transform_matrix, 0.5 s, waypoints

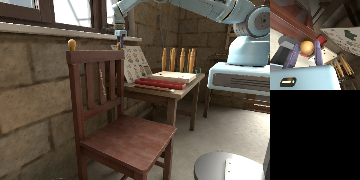R 729 29 905, 7 -5 -100, 81 -58 9, 43. Camera 115 872 892, 49 -83 -25, -86 -51 1
matrix: 0.587 0.806 0.071 0.729 0.809 -0.585 -0.055 0.029 -0.003 0.090 -0.996 0.905; gripper: 0.043

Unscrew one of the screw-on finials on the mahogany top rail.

matrix: 0.981 -0.192 -0.012 0.709 -0.193 -0.978 -0.085 0.022 0.005 0.085 -0.996 0.904
